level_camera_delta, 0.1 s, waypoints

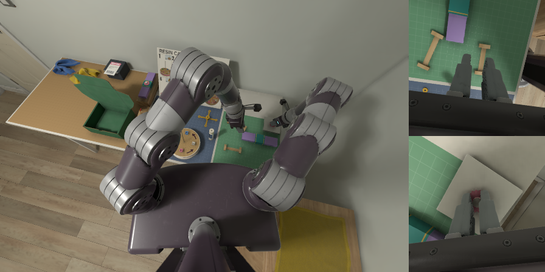R 416 849 477, -14 95 29, 89 0 45, 13. L 174 680 354, 37 93 -9, -23 0 -97, 20. Base. Camera 889, 0 91 42, 100 0 0

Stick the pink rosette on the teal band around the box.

R492479493500499500498 L500500501500500501500 B500500500
